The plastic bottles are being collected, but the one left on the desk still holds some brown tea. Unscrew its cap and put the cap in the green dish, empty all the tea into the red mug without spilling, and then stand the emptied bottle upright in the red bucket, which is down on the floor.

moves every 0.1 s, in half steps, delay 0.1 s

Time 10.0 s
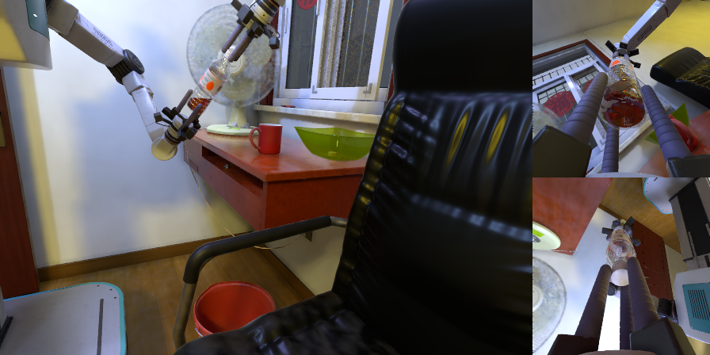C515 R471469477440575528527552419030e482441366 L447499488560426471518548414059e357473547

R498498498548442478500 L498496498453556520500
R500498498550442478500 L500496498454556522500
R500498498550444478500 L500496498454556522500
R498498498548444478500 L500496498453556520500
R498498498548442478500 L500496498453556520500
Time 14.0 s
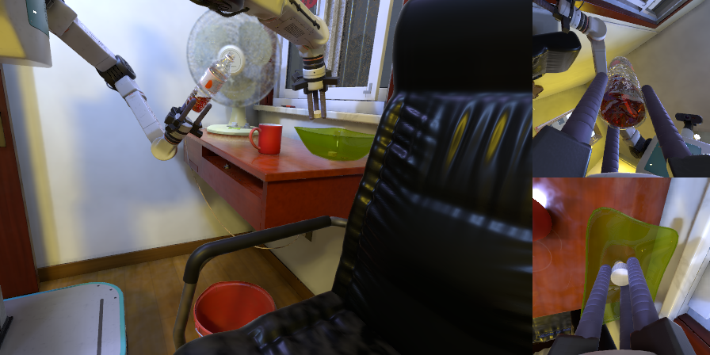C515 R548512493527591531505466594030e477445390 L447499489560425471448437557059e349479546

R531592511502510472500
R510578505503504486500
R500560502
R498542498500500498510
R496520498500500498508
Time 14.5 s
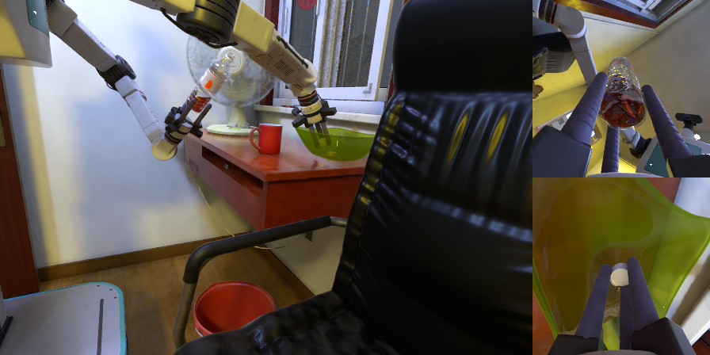C515 R554534496544585530504465594029e471457397 L447499489560425471448437557059e349479546

hold
R498500496
R498496496
R494476497 L500500498502498500500
R492450495 L500504502506494501500
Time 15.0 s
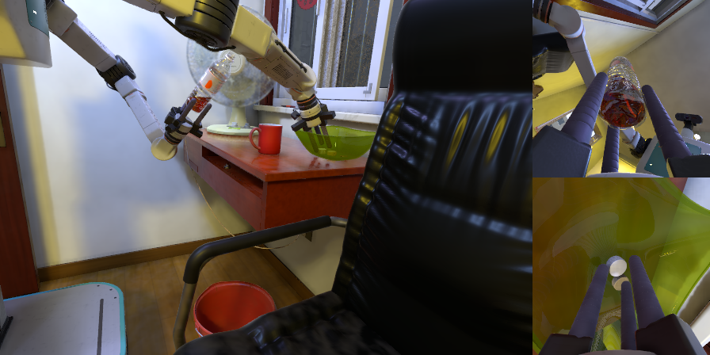C515 R554535496544585530504465594038e470459398 L447499489560425471447436557059e349479546

R491418491502502502500 L503514510518480502500
R489394489504506504500 L507524517531466505500
R485388491509518509500 L510532525541458507500
R483396493515530517500e509460489 L512538529549454508500
R479412492520538520500e507470489 L515540531555452509500
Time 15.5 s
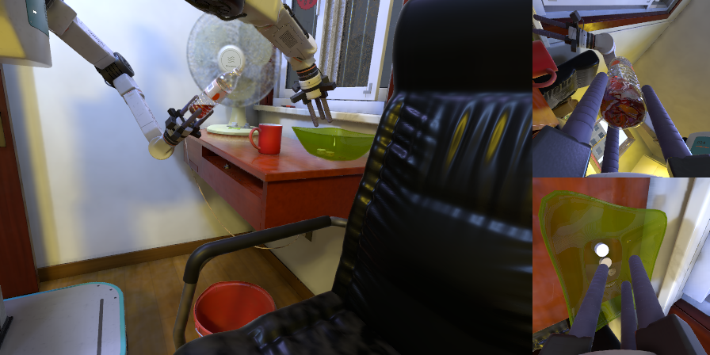C515 R551510495543585530515461591038e476447389 L449506494571436471439423521059e346477548

R473430490520544524500e505474494 L519538531557456509500
R461456487520546524524e505490486 L518534527557460507500
R440496483520544522500 L516530525553466508500
R430526480516536519500 L513520517541476507500
R442538481509520511500 L509510507522488504500
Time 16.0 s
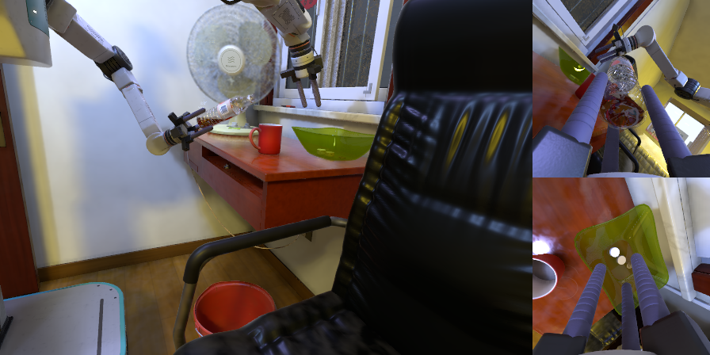C515 R540500492537588530557453567057e479442381 L454516502586457473449425459059e343470551

R465532487
R484516495
hold
R498498498
R498498496
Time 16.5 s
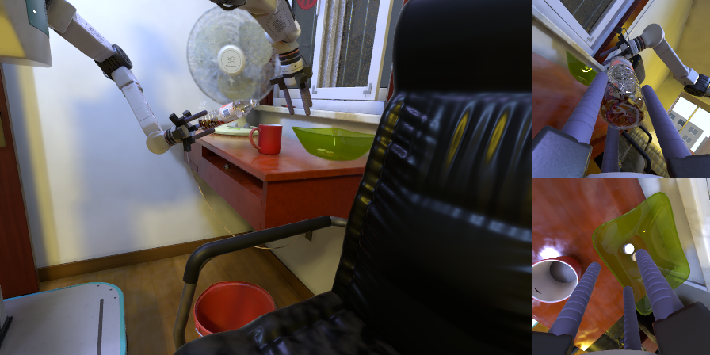C515 R533505490536588530562453563062e480446376 L455517503587459473451426453059e343469552

L504496496502500504500
L515496493505498516500
L523492492508500525500
L521484490511500531500
L517480493510500529500
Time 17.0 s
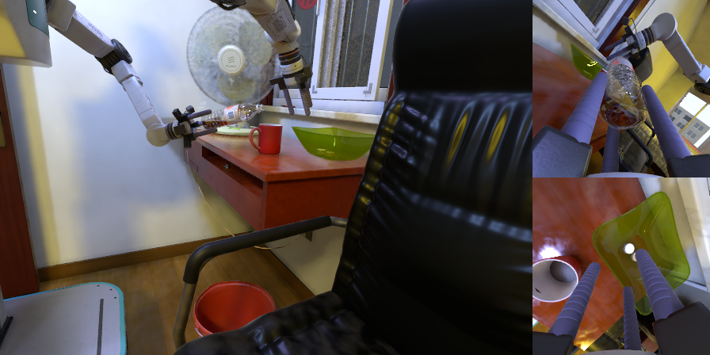C515 R533505490536588530562453563062e480446376 L459516502592473472462423449059e342464553

L510478495508500525500
L504478496506502522500
L502478496505502516500
L500482498505500512500
L500484498503500510500
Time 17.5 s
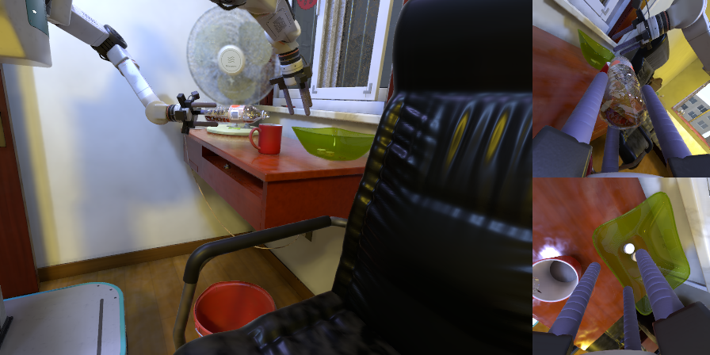C515 R533505490536588530562453563062e480446376 L461511501596496471479420444059e336451557

L502482498503500510500
L502482496503500510500
L500482496503500510500
L500480498503500510500
L502480498503500510500
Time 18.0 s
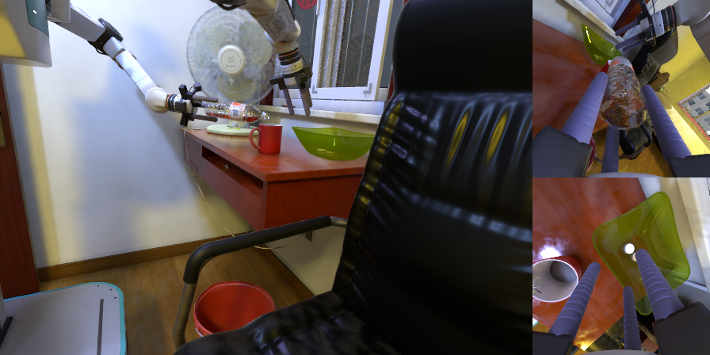C515 R533505490536588530562453563062e480446376 L461507501595507471488420441059e332445558

L502480498505500510500
L502480496505500508500
L502480496503500508500
L502480496503500508500
L504480496503500508500
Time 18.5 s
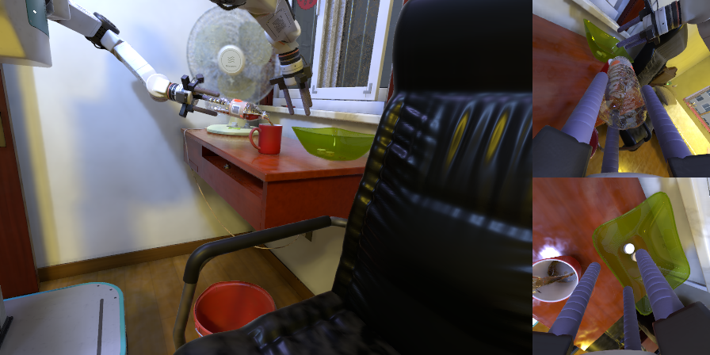C515 R533505490536588530562453563062e480446376 L462503501594518472496421439059e328440558

L504480496503500510500
L506478496503500512500
L507476493503500512500
L507476491505500512500
L509474493505500514500
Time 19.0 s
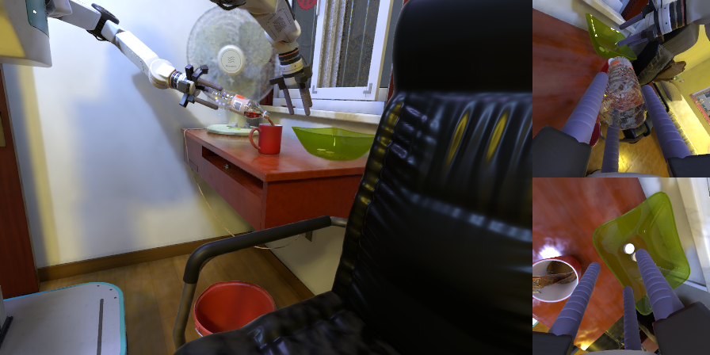C515 R533505490536588530562453563062e480446376 L463498500592529472505423436059e329432558

L511474493505500516500
L511474491505500516500e539426487
L513474491505500516500
L515474493505500516500e555400467
L515472493505500518500e562386453
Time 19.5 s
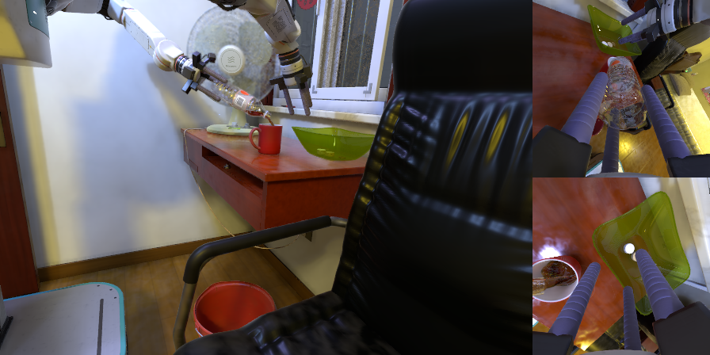C515 R533505490536588530562453563062e480446376 L467491499586544473516428433059e338412555

L515474493505500518500e560394445
L515478493505500516500
L512482495505498512500
L506488498503498508500
hold
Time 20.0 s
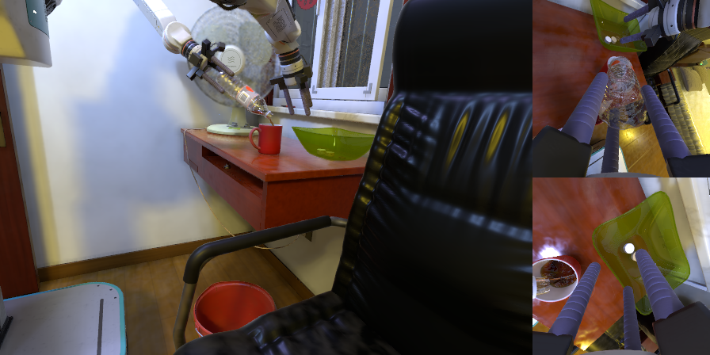C515 R533505490536588530562453563062e480446376 L471486498579556476526434430059e351387542

hold
hold
hold
hold
hold
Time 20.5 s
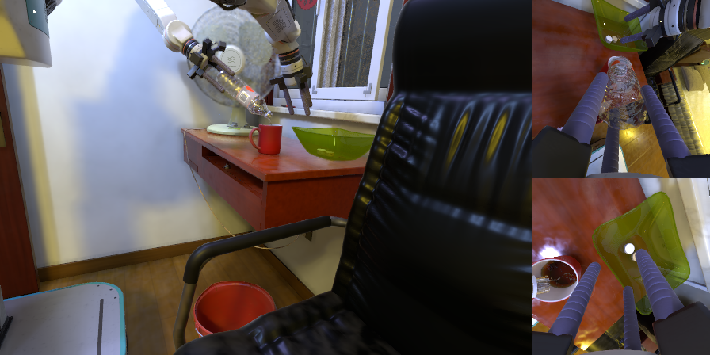C515 R533505490536588530562453563062e480446376 L471486498578557476527434430059e351385541

hold
hold
hold
hold
hold
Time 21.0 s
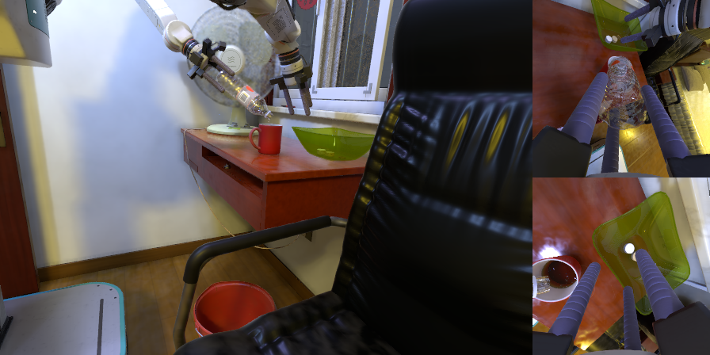C515 R533505490536588530562453563062e480446376 L471486498579557476527434430059e351385541

hold
hold
hold
hold
hold
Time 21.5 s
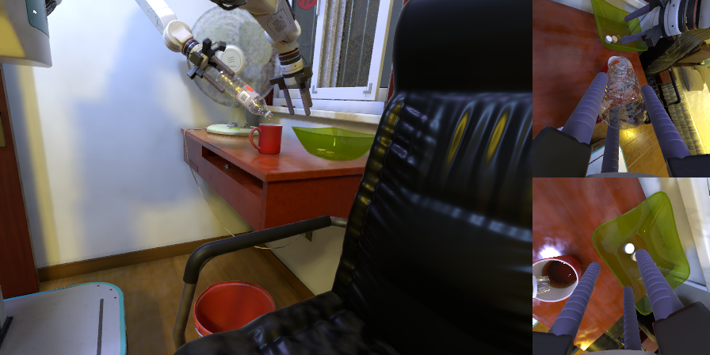C515 R533505490536588530562453563062e480446376 L471486498579557476527434430059e351385541

hold
hold
hold
hold
hold
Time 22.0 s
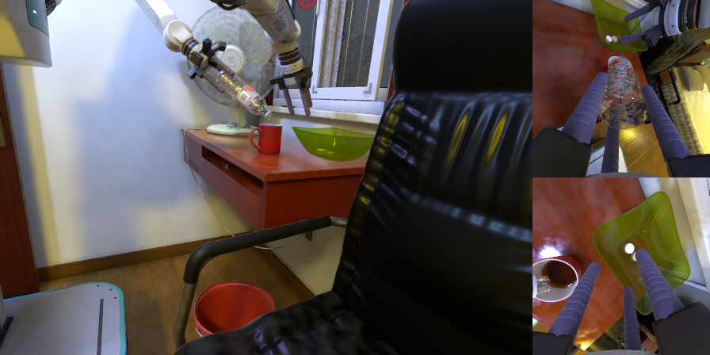C515 R533505490536588530562453563062e480446376 L471486498579557476527434430059e351385541

hold
hold
hold
hold
hold
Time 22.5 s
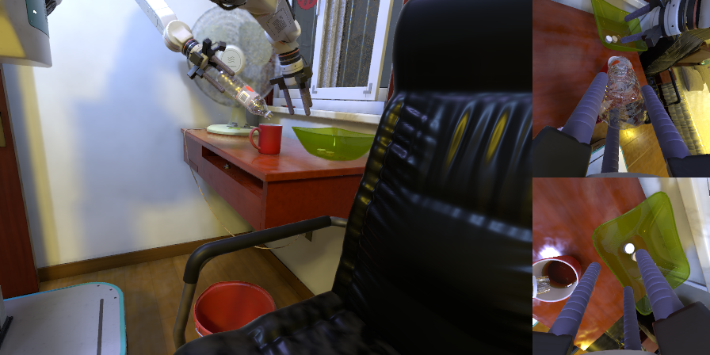C515 R533505490536588530562453563062e480446376 L471486498579557476527434430059e351385541

hold
L492504501503502490500e495522514
L484510501506506479500
R498498498500500502500 L478516502506508471500
L478520504505508465500
